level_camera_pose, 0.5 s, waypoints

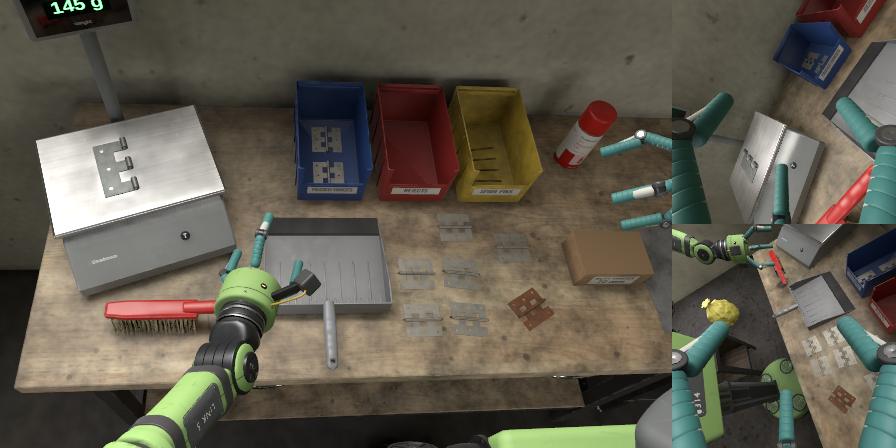R 413 564 392, -80 60 2, -6 -11 99, 102. L -21 771 403, 18 32 93, 85 42 -31, 99. Camera 1039, 9 86 50, 99 -11 0
R603641348420560502494489599102 L495693351518532593585542469099

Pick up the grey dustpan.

L508713343503513599587548491051
